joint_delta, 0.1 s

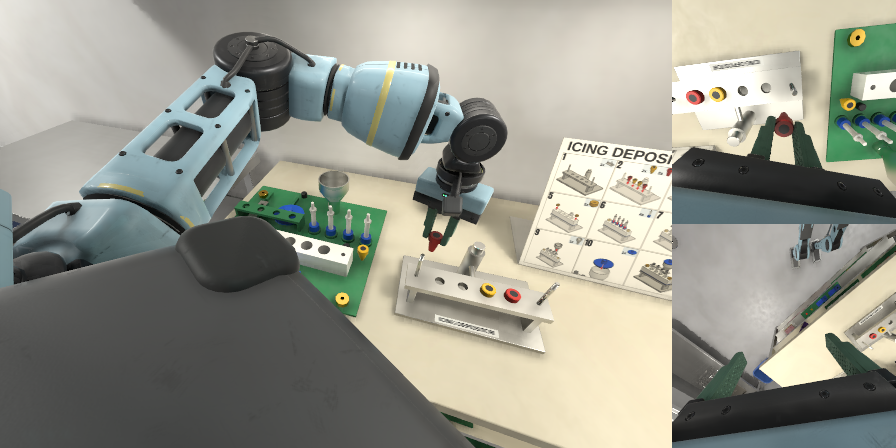R joints 4 131 42 106 -44 98 -141, 349 -314 1304, 0 0 -100, 0 100 0, 110. L joints 124 38 -111 95 103 -79 65, 508 209 1038, 0 0 -100, -20 98 0, 25. Torso joints 480. Base. Head 48 43. Camera 116 62 1408, 49 55 -68, 75 -67 0

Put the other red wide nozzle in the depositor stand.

R500500500501501499501500 L482459509493493512536489 B500500500 E500500
